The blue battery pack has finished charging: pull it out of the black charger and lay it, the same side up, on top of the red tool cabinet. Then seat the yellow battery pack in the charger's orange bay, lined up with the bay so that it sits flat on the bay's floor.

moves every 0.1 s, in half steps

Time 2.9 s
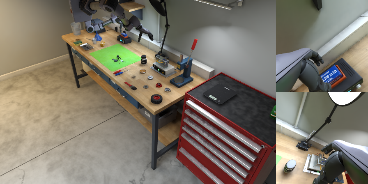C539 R508713713500600500594500534096t515488623i526605624m505606625r484606622l460602603e445614652 L449755876500600500419500442063t515492625i524414625m505413625r486413622l464413609e360724824

L500500500t500501500
hold
hold
L502522500t500497500i500505500m500503500r500503500l501503500
L504544498t500496500m500505500r500505500l501505500
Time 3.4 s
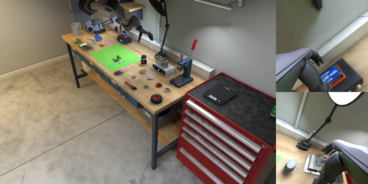C539 R508713713500600500594500534096t515488623i526605624m505606625r484606622l460602603e445614652 L450757876500600500419500442063t515492625i524415625m505414625r486414622l464414610e360724824

L502554498t500496500m500505500
L500546500t500491499i500505500m500502500
L500528502t499500500i500500501m500501500
Lt500501500
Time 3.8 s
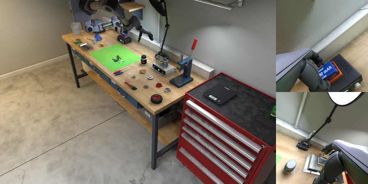C539 R508713713500600500594500534096t515488623i526605624m505606625r484606622l460602603e445614652 L450766876499600500419499442051t515485624i523421625m505418625r486418622l465418609e359724824

L500500500t500503500i500498500
hold
Lt500498500i500502500m500502500r500502500l500501500
Lt500495500i500505500m500505500r500505500l501504500
Lt500495500l501504500
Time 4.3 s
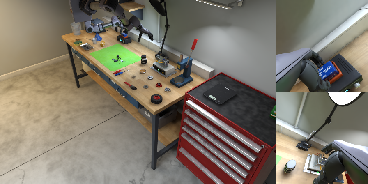C539 R508713713500600500594500534096t515488623i526605624m505606625r484606622l460602603e445614652 L450766876500600500419500442049t515485624i523422625m505421625r486421622l465421609e359724824

Lt500495500i500505500m500505500r500505500l501504500
Lt500496500i500505500m500505500r500505500l501504500
Lt500496500i500505500m500505500r500505500l501504500
Lt500496500i500505500m500505500r500505500l501504500
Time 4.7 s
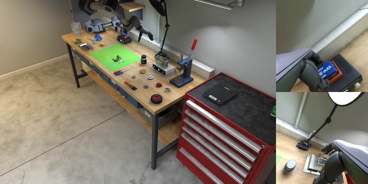C539 R508713713500600500594500534096t515488623i526605624m505606625r484606622l460602603e445614652 L450766876500600500419500442038t515481624i523428625m505427625r487427622l466426609e359724824

Lt500496500i500505500m500505500r500505500l501504500
Lt500501500i500505500m500505500r500505500l501504500
Lt500496499i500502499m500501499r500505500l501506500
Lt501485497i500506498m500502499l501505500
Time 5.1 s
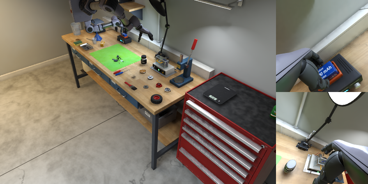C539 R508713713500600500594500534096t515488623i526605624m505606625r484606622l460602603e445614652 L450766876500600500419500442036t515481624i522431625m505431625r487432622l467431609e359724824

Lt502474493i499509497m500503498r500503499
L500498500t502473493i499512497m500505499r500504499
L500484500t502474493i499513497m500506498l500501500
L502466500l500501500
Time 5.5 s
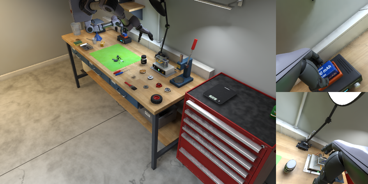C539 R508713713500600500594500534096t515488623i526605624m505606625r484606622l460602603e445614652 L450764876500600500419500442033t515478624i523430625m505430625r487431622l468434609e359724824

L502450500i499514497
L498442498l500501500
L481436489500506500500
L460436477500514500500
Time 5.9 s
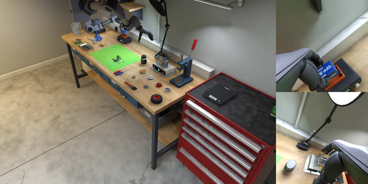C539 R508712713500600500594500534096t515488623i526605624m505606625r484606622l460602603e445614652 L448752875500600500417500444033t515478624i523430626m505430625r487431622l468435609e359724824

L437446462500520500500
L427458455500524500500
L425466453500526500500
L429468457500524500500
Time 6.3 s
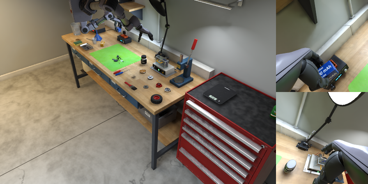C539 R508713713500600500594500534096t515488623i526605624m505606625r484606622l460602603e445614652 L433743866501600501409501458033t515478624i523430626m505430625r487431622l468435609e346724821

L444476466498518502500
L460484475498514502500
L479492487
hold
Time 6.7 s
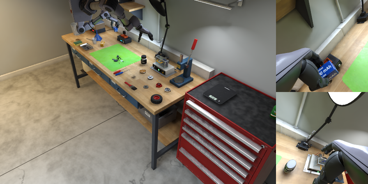C539 R508713713500600500594500534096t515488623i526605624m505606625r484606622l460602603e445614652 L426740861500600501406500466033t515478624i523430626m505430625r487431622l468435609e337723820

hold
hold
hold
L500498500 B501498498
B503492491
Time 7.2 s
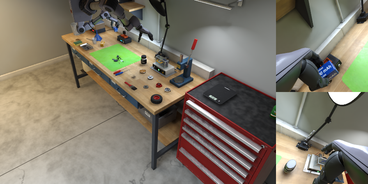C539 R508713712500600500594500534096t515488623i526605624m505606625r484606622l460602603e445614652 L427740861500600500406500466033t515478624i523430626m505430625r487431622l468435609e337723820

B505483481
B508473470
B510464459
B512456450
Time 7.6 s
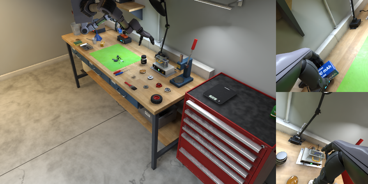C539 R510713693500600500596500527096t515488623i526605624m505606625r484606622l460602603e442615638 L440740848500600500404500473033t515478624i523430626m505430625r487431622l468435609e348723813

B514449441
B515442434
B516438429
B516434425
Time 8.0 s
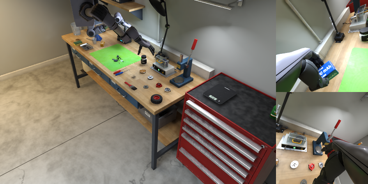C539 R506713641500600500600500506096t515488623i526605624m505606625r484606622l460602603e431615605 L470740806500600500400500494033t515478624i523430626m505430625r487431622l468435609e370723795

B517430420
Lt501475493r500506498 B517430420
B518429420
B517430421
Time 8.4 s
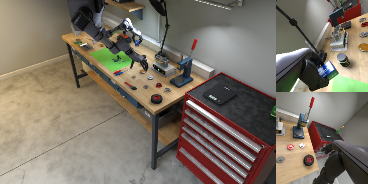C539 R490713585500600500599500483096t515488623i526605624m505606625r484606622l460602603e409615568 L493740755500600500401500517033t515478624i522430626m505430625r487432622l468435609e393723767

B517432422
B516435425
B515441432
B514447440
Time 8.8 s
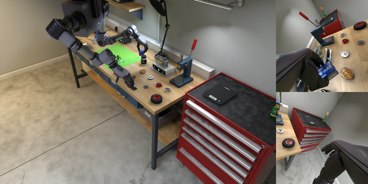C539 R465712540500600500593500463096t515488623i526605624m505606625r484606622l460602603e381615539 L502740705500600500407500537033t515478624i522430626m505430625r487432622l468435609e407723737

B513453447
B511461456
B508470465
B506480477
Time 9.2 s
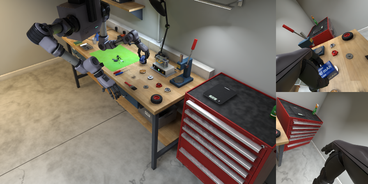C539 R446712516500600500588500452096t515488623i526605624m505606625r484606622l460602603e361615524 L503740676500600500412500548033t515478624i522430626m505430625r487432622l468435609e413723716

B504489487
B503496496
B506499499
B513499499
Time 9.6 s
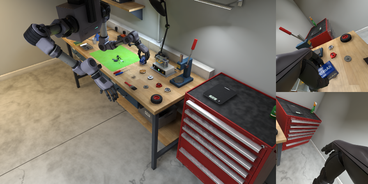C539 R445713513500600500587500451096t515488623i526605624m505606625r484606622l460602603e358615521 L504740672500600500413500549033t515478624i522430626m505430625r487432622l468435609e414723712

B521496497
B528494496
B535493495
B540492495
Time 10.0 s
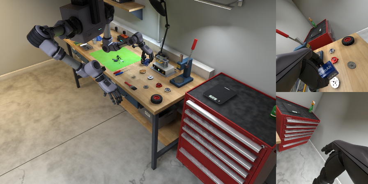C539 R453713504500600500587500450096t515488623i526605624m505606625r484606622l460602603e364615514 L513740662500600500413500550033t515478624i522430626m505430625r487432622l468435609e423723705

B547491494
B552489493
B558488492
B562488492
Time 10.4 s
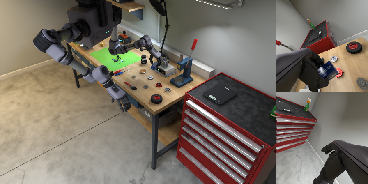C539 R467712488500600500586500448096t515488623i526605624m505606625r484606622l460602603e378615501 L530740645500600500414500552033t515478624i522430626m505430625r487432622l468435609e440723691

B565487492
B569486491
B571486491
B573485491
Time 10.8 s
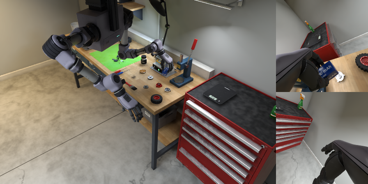C539 R484713467500600500584500446096t515488623i526605624m505606625r484606622l460602603e396615482 L552740622500600500416500554033t515478624i522430626m505430625r487432622l468435609e462723671

B574485491
B575485490
B576485490
B573485490
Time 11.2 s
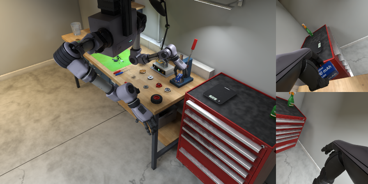C539 R503712443500600500583500444096t515488623i526605624m505606625r484606622l460602603e414615461 L575740597500600500417500556033t515478624i522430626m505430625r487432622l468435609e486723648

B572485491
B571486491
B569487491
B565487491
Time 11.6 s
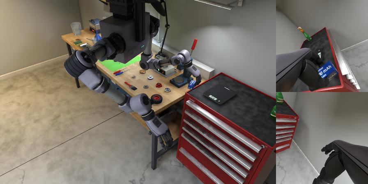C539 R519713421500600500581500442096t515488623i526605624m505606625r484606622l460602603e432614441 L595740573500600500419500558033t515478624i522430626m505430625r487432622l468435609e508723626

B561488492
B556489493
B551490494
B544491494
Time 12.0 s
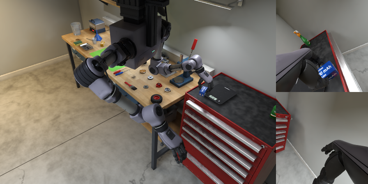C539 R532713404500600500580500440096t515488623i526605624m505606625r484606622l460602603e445614425 L611740554500600500420500560033t515478624i522430626m505430625r487432622l468435609e526723607

B539492495
L500500500 B532494496
B525495497
B518496497
